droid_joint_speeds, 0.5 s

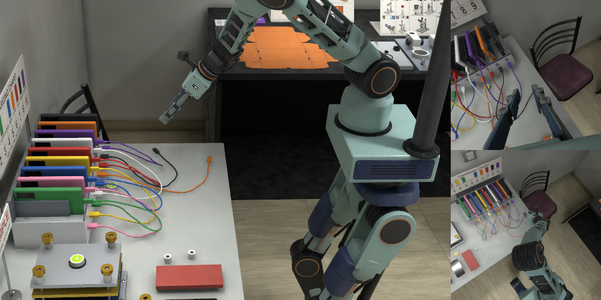R joints -18 45 -53 125 119 38 71, 543 -216 158, 58 -16 -80, -26 -96 -1, 32. Torso joints 420. Base. Camera 516 1396 1041, -8 -84 -53, -100 7 4

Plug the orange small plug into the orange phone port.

[-0.36, -0.06, 0.04, 0.16, 0.39, -0.60, 0.46, 0.77, -0.002, 0.000, 0.000, 0.000]
